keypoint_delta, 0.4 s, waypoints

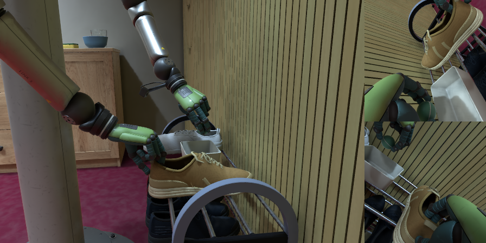R -79 259 637, 29 96 3, 95 -29 10, 12, tips 15 33 125, 24 64 126, 6 57 126, -10 40 67, -21 39 60. L 52 212 844, 43 89 16, -36 0 93, 31, tips 14 -26 124, 22 -71 128, 3 -74 131, -9 -33 67, -20 -33 62. Camera 727, 0 22 97, 100 2 0

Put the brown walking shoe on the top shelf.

R500500500512496501489504499t500515495i499491497m500493497r500500498l501500498 L503427515486517439473506466t501492499i500502500m501506500r500501501l501500500
